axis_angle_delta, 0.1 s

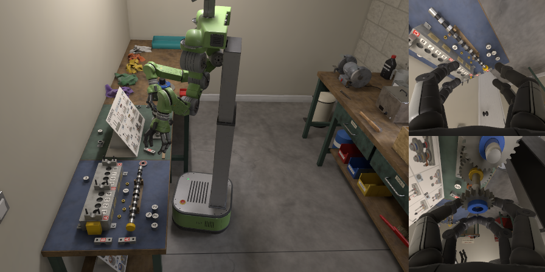R 328 25 999, -28 49 -83, -87 -49 0, 52, tips 19 -33 146, 18 35 146, -18 5 141, -18 -5 142. L 202 572 1107, 17 33 -93, -88 47 0, 64, tips 18 40 146, 18 -40 147, -18 -40 146, -18 40 147. Base. Camera -120 1704 2023, 7 -81 -58, -99 -11 5

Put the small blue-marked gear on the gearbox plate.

right position: 0.0 0.0 0.1; rotation: -0.53 -0.62 -0.58 0.1; gripper: 3.7; thumb: 0.0 3.2 -1.1; index: 0.3 -4.7 -2.1; middle: 0.0 -2.6 -1.6; ring: 0.0 2.6 -1.6
left position: 0.0 0.0 0.0; rotation: 0.99 -0.11 0.05 0.1; gripper: 6.4; thumb: 0.0 0.0 0.0; index: 0.0 0.0 0.0; middle: 0.0 0.0 0.0; ring: 0.0 0.0 0.0
base: 0.0 0.0 0.0
